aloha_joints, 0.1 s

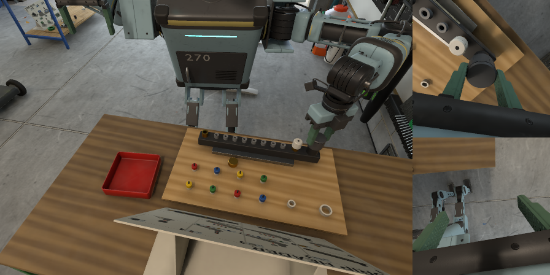R joints 43 112 30 129 -42 108 -131, 253 -350 325, 0 0 -100, 0 -100 0, 110. L joints 125 64 -91 112 95 -94 -111, 463 329 118, 0 0 -100, -36 93 0, 43. Torso joints 405. Base. Camera 942 42 629, -67 -5 -74, -7 100 -1
[2.180, 1.111, -1.595, 1.955, 1.662, -1.644, -1.931, 0.39, 0.742, 1.959, 0.517, 2.244, -0.737, 1.876, -2.280, 1.00, 0.405, 0.000, 0.000, 0.000]

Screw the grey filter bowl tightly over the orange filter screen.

[2.168, 1.112, -1.578, 1.963, 1.659, -1.648, -2.156, 0.30, 0.744, 1.957, 0.516, 2.245, -0.737, 1.878, -2.279, 1.00, 0.405, 0.000, 0.000, 0.000]
